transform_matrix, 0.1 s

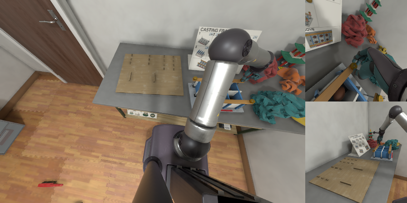R 532 -388 121, 0 0 -100, 46 -89 -1, 15, tips 7 33 122, 25 64 125, 6 63 125, -10 42 56, -22 42 51. Base. Camera 5 161 672, 44 6 -90, 14 -99 0
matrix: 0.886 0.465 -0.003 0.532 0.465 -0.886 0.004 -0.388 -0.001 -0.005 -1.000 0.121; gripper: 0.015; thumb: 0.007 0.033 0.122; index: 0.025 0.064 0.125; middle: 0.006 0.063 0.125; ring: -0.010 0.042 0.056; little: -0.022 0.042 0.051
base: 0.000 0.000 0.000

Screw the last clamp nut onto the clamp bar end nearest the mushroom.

matrix: 0.945 0.326 -0.002 0.534 0.326 -0.945 -0.001 -0.386 -0.002 0.001 -1.000 0.122; gripper: 0.000; thumb: 0.021 0.055 0.115; index: 0.021 0.052 0.121; middle: 0.006 0.052 0.120; ring: -0.010 0.043 0.056; little: -0.021 0.041 0.051
base: 0.000 0.000 0.001
